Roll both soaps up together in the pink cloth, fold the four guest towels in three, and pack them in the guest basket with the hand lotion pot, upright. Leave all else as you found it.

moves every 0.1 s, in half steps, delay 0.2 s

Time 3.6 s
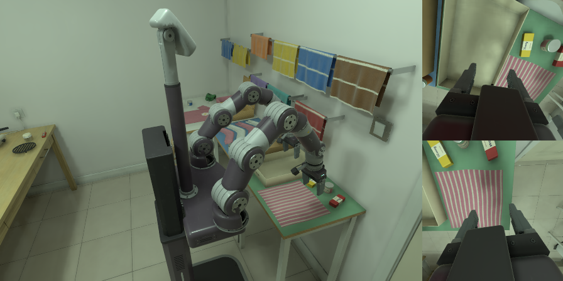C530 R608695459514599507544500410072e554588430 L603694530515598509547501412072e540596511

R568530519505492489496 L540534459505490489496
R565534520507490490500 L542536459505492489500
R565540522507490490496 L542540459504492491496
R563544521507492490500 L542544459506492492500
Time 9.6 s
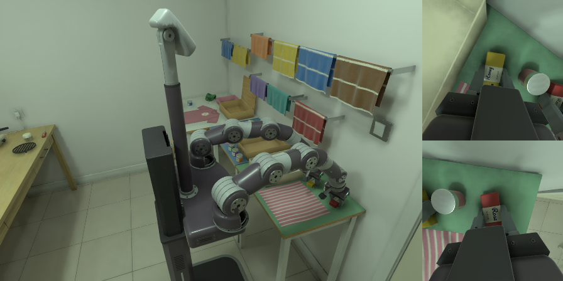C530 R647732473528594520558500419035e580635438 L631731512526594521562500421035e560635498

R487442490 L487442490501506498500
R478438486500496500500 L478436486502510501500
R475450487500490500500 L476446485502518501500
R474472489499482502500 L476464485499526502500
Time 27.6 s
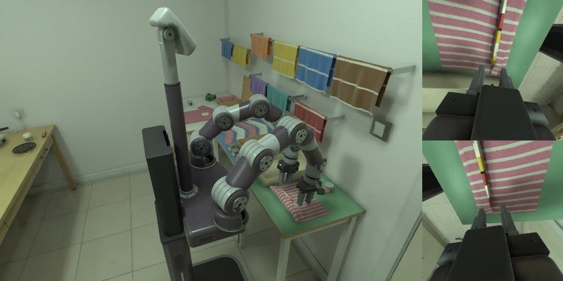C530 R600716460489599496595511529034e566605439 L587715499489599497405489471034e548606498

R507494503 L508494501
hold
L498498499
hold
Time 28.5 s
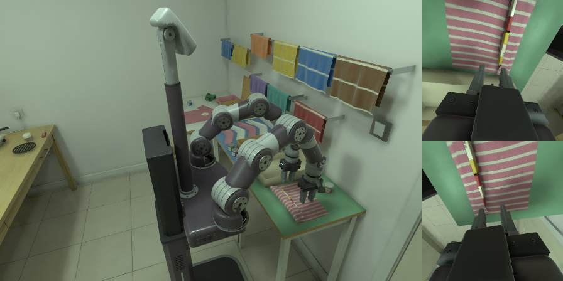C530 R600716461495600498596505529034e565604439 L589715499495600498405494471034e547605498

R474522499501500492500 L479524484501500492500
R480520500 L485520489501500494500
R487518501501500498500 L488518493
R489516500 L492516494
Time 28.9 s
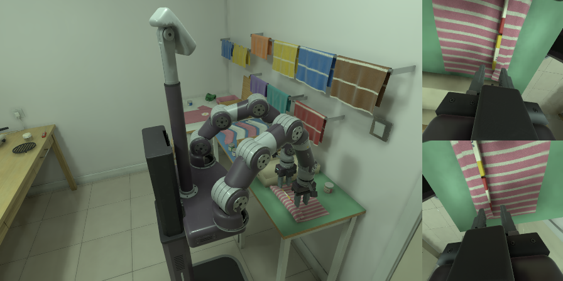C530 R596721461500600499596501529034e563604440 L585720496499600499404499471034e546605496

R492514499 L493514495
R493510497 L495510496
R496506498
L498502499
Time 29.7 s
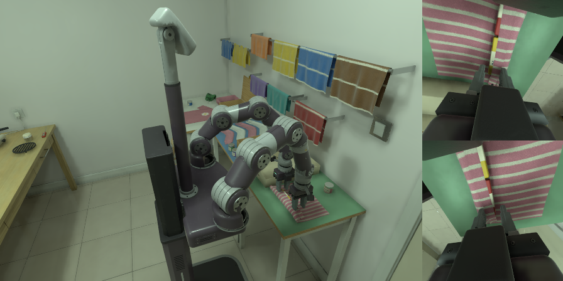C530 R594725461500600500596500529034e564607441 L583724495500600499404500471034e547607495

hold
R500500500 L500498500
R502502501 L502500501
R504502502 L504502502
R505500502 L505500502
R505498502 L504498502
R504496502 L504496502
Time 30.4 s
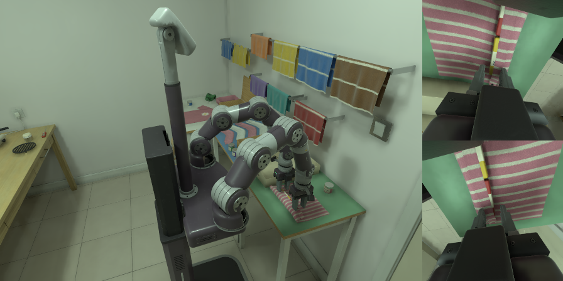C530 R594725461500600500596500529034e565608442 L584725495500600499404500471034e548608495

R502494501 L504494500
R504492500 L504494500
R506492501 L505494502
R505492502 L507492503
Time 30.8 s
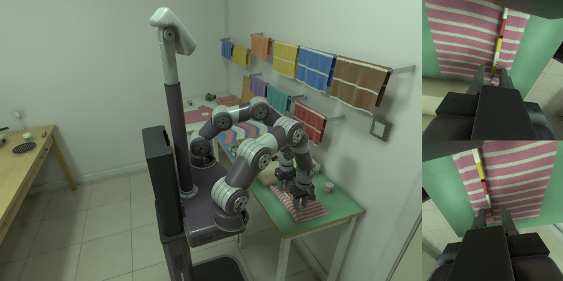C530 R596725461500600500596500529034e565608441 L585724495500600499404500471034e548608495

R507492503 L507490503
R509492504 L508492501
R510492502 L510494502
R512494503 L514494504
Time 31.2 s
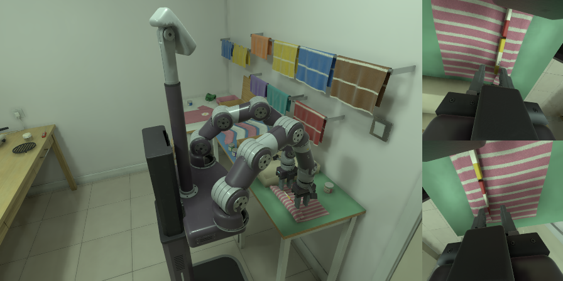C530 R597724462500600500596500529034e565607441 L587723496500600499404500471034e548608496

R514496504 L514496504
R514498504 L514498504
R509498504 L511498505
R507498503 L507498503
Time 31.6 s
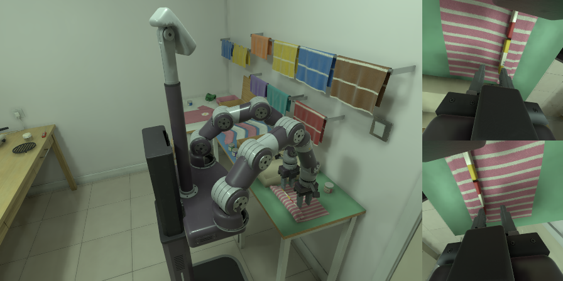C530 R601723463500600500596500529034e566608441 L590722497500600499404500471034e549609496

hold
R500498500
hold
hold
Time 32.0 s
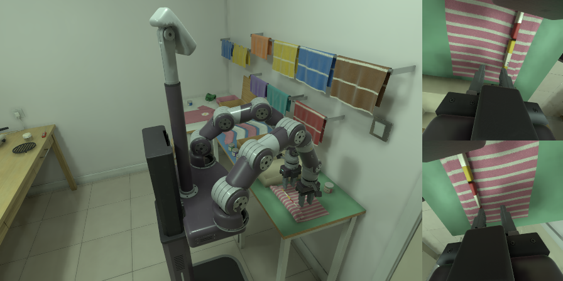C530 R602723463500600500596500529034e567609441 L592722497500600499404500471034e549609497

R513498501 L513498506
R529500504 L529498513
R543502506 L542502519
R551504507501500498500 L552506521503500499500
R549506508 L552508521
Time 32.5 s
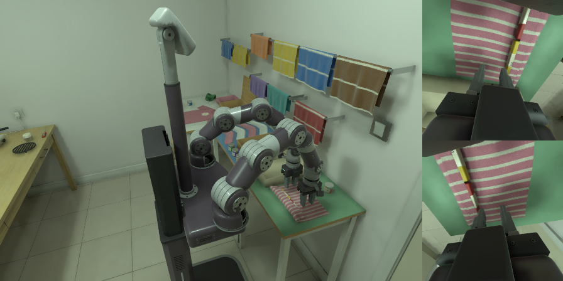C530 R605723464500600500596500529034e568611441 L595722499500600499404500471034e551611497

R543508506501498498500 L547508518
R539514506 L539514515
R534520506 L534522513
R525526507 L526526509
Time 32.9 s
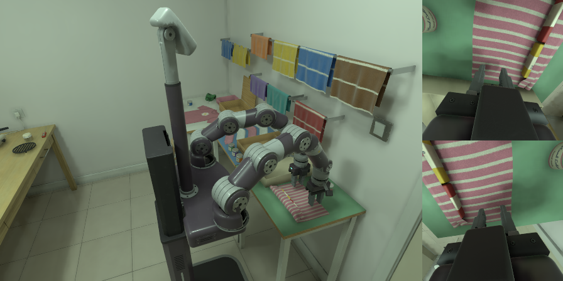C530 R616725465500600500596500529034e573617441 L606724503500600500404500471034e555619499

R518526504 L519524506
R508520501 L509518504
R500514500 L502512501
R498508499 L498508499
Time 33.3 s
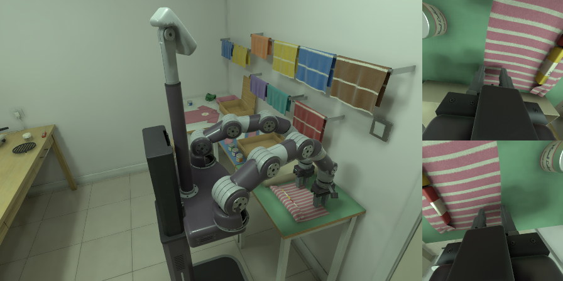C530 R622730467500600500595500530034e576625442 L612729505500600500404500471034e558628501

R498506499 L498504499
L498502499
hold
R498502499
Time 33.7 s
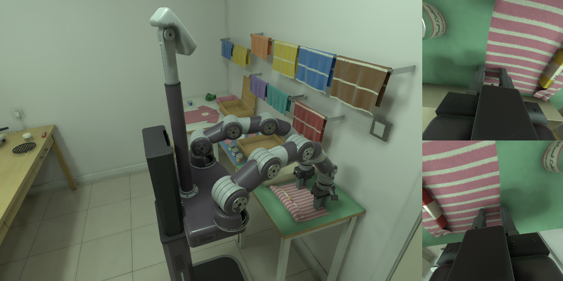C530 R622732467500600500595500530034e577628442 L613731506500600500404500471034e559630501

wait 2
L497504501500500500497
R498502499500500500496 L497504501500500500495
hold
R498502499500500500497
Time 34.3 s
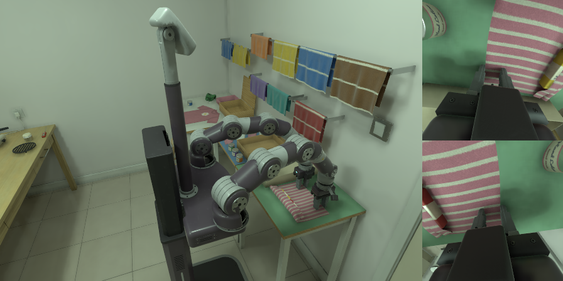C530 R622732467500600500595500530034e577628442 L613732506501600501404501470032e559630501

hold
R498502499501500498497 L496504498499500502496
hold
R498504499500500500496 L496504500500500500495
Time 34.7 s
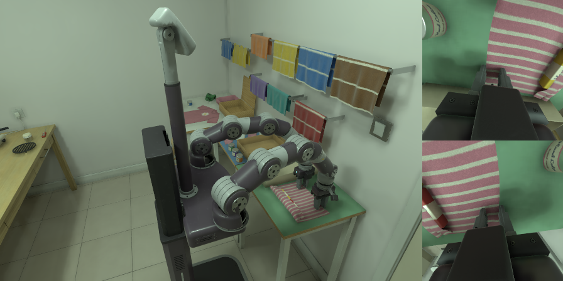C530 R622732467500600500595500530025e577628442 L613732506501600500404501470026e559630501

R496504500 L494506499
R496504498500500500496 L494504499499500502496
R495504498 L492504499
R495502498500500500495 L494506499500500500495
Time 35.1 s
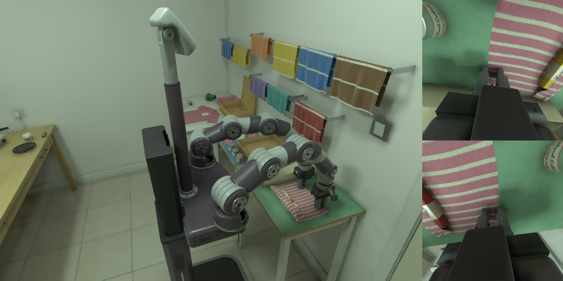C530 R622732467500600500595500530021e577628442 L613732506501600500404501471021e559630501

L492506499
R495504498500500500497 L490506498501500503496
R493504497 L490506498
R491504496500500500497 L490506498499500502497
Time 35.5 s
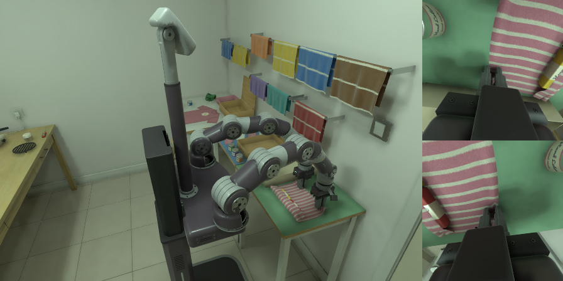C530 R621732467500600500595500530010e576627442 L612731505501600500404501471009e559629501

R491504496 L490506498
R491504496500500500497 L489506500500500500497
R491504496 L487504499
R491504496 L487504499
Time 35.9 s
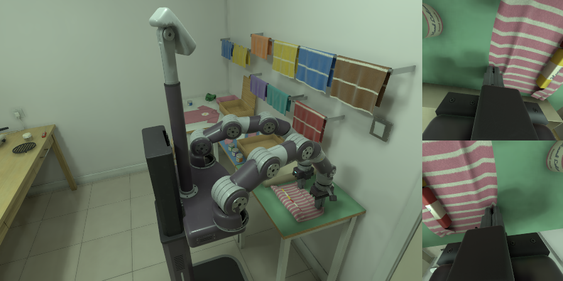C530 R621732466501600501595499530006e576626442 L611731505501600500404501470003e558629501

hold
hold
L496504500501500503505
hold
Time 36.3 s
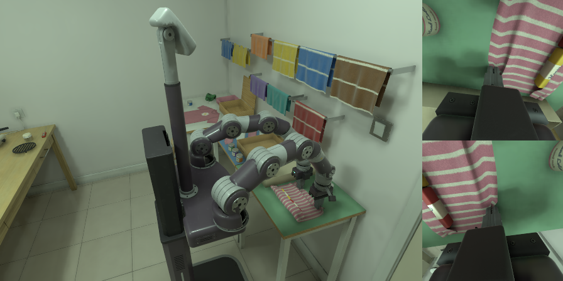C530 R620732466501600501595499530002e576625442 L610731505501600500404501470001e558627500

hold
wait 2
R493496497 L492496499
R489486495497502501500 L490488498
R487472494 L488474497499500502500
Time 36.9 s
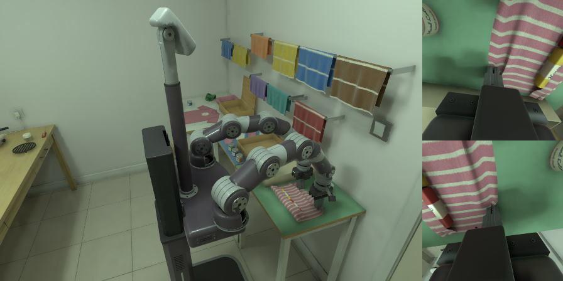C530 R620732466501600501595499530002e576625442 L610731505501600501404501470001e558628500

R485464494499500502500 L484462497
R483462495 L480458496
R481464494 L478460495
R479466493 L476462494
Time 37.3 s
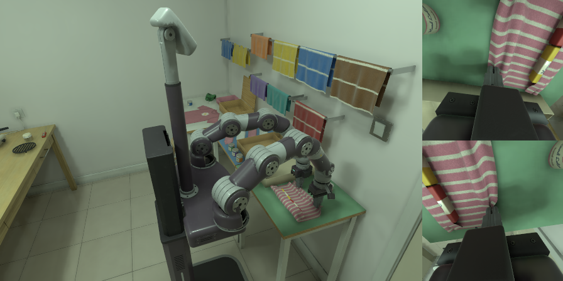C530 R617728465500600500596500529002e574620441 L608727504500600500405500470001e556623500

R477466492 L475464493
R475468491 L475464493
R475470491 L473466492
R475472491 L470470493
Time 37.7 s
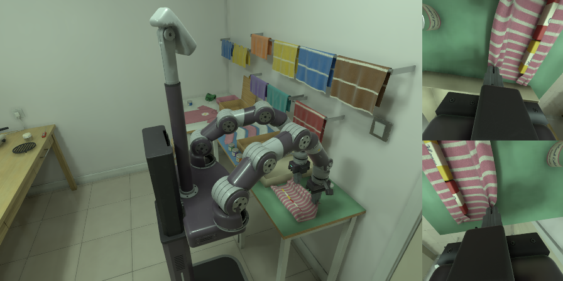C530 R613720464500600500596500529002e570611440 L603718503500600500404500470001e552612499

R474476491 L468474493
R471480492 L466476492
R469482491 L465478491
R467482490 L463480490
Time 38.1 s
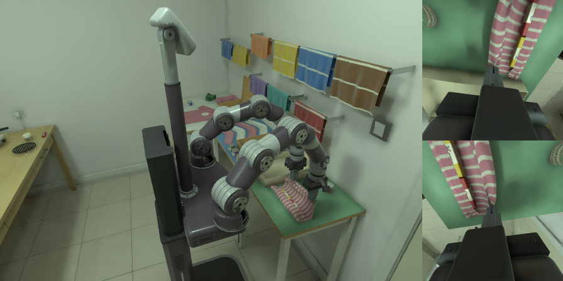C530 R608714462500600500596500529002e566605438 L597712501500600500404500470001e547605498

R465484489 L461482489
R464488488 L459486489
R463490486 L457488488
R464492487 L459492489
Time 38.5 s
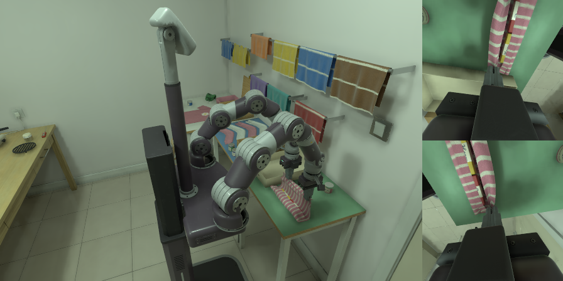C530 R602711461500600500596500529002e563600437 L590709499500600500404500470001e543600497

R465498489 L461496489
R465504489 L461504489
R465508489 L461510489
R465514489 L461516489
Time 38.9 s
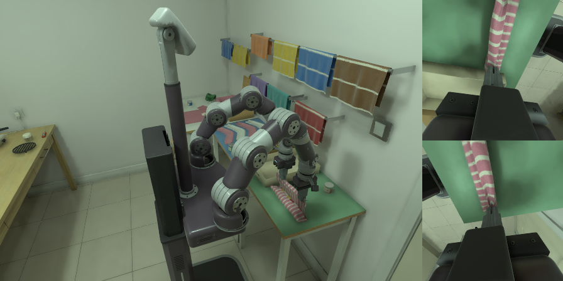C530 R593710458500600500596500529002e558596436 L581707496500600500404500470001e538595495

R466518487 L461520489
R468520488 L465522491
R474522491 L468524493
R477524492 L473528492
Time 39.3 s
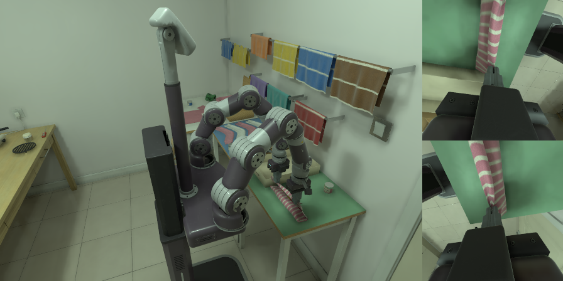C530 R587713456500600500596500529002e557596436 L574710494500600500404500470001e537594494

R479526493 L475530493
R484526493 L478530495
R485526494 L482530496
R489520495 L487524499
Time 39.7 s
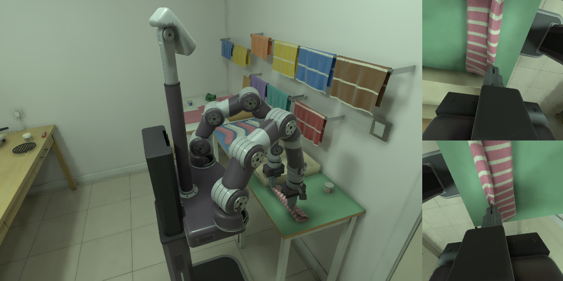C530 R582718455500600500596500529002e557598437 L568716492500600500404499470001e537597493

R495514498 L492516499
L494508499
R498502499
hold
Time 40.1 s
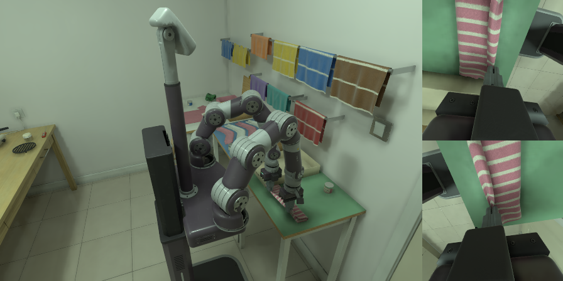C530 R580722454499600500596501529002e558600439 L566721491500600500404499470001e539600493

hold
R499502497498500499500 L499504502
R499506497 L500506500
R498510499 L498510499
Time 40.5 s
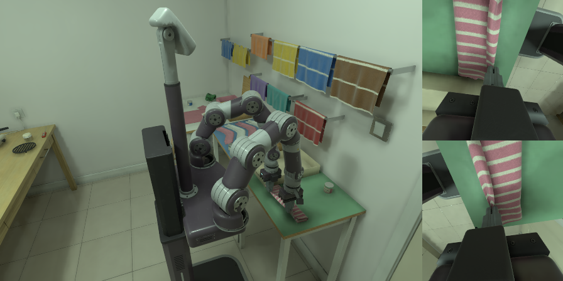C530 R580723454500600500596500529002e558601439 L566722491500600500404499470001e540600492

R498514499 L498514499
R498514499 L498514499
R498510499 L499512497501502498500
R498508499 L498508499
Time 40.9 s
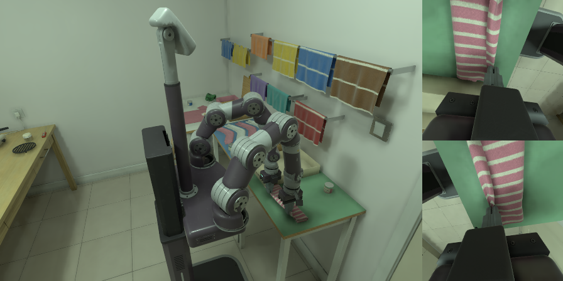C530 R580725454500600499596501529002e559602440 L566724491499600500404499470001e541602492

L498504499
R498502499 L500502500
hold
hold
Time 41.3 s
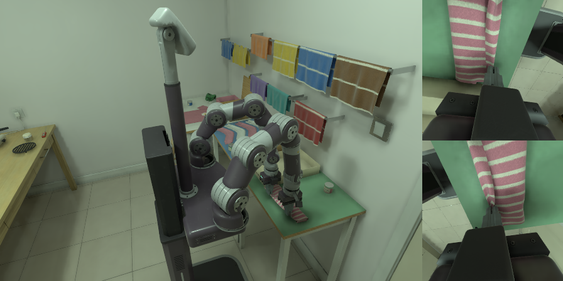C530 R580727454500600499596501529002e559604440 L566726491500600500404500471001e542603492

hold
R498498499501500498504 L496498500502500501510
R496498498501500498508 L494498499502500501508
L495498498
R494498499500500500505 L493498497500498500505
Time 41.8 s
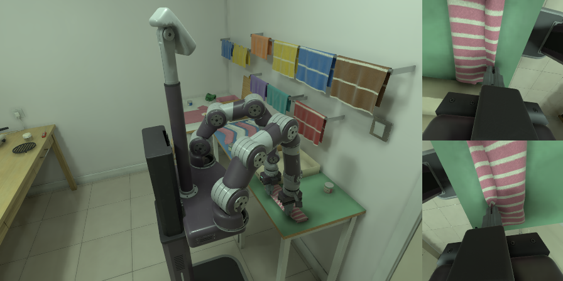C530 R580727454500600500596500529002e559604440 L566726491500600500404500471012e542603492

R492498499 L493498497
R492498499500500500506 L493498497500500500505
R494496499 L493494497
R495490498500500500505 L494490499500500500506
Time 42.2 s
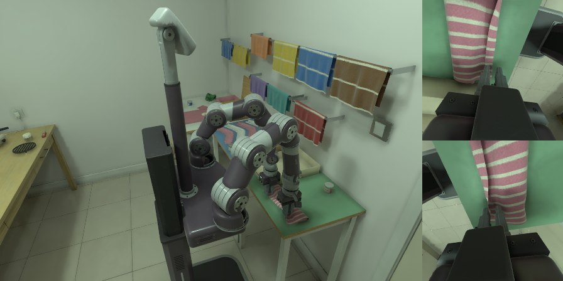C530 R579727454500600500596500529021e559603440 L564726490500600500404500470021e541603491

R495478498 L494482499
R494468499500500500507 L495472498500500500506
R494466499502500501500 L495468496498500499500
R497466501504500500513 L499468497496500498513
